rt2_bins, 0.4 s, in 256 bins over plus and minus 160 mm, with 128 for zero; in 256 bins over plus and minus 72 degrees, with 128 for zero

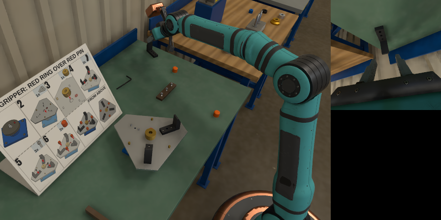R 969 31 95, 69 1 -72, -1 100 1, 50. Base. Camera 4 715 832, 54 -45 -72, -57 -82 8

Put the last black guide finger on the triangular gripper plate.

0 129 129 127 128 128 128 139 128 128 128
